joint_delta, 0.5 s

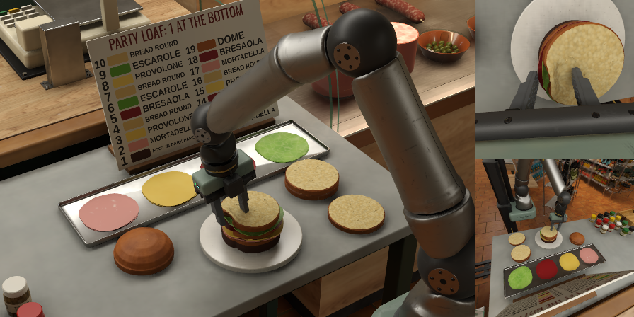R joints 64 24 -2 112 -11 48 32, 191 -425 89, -17 0 -98, -98 1 17, 44. Torso joints 513. Camera 820 605 1070, -43 -69 -58, -84 53 -1

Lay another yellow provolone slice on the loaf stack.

R505483500442518568474497
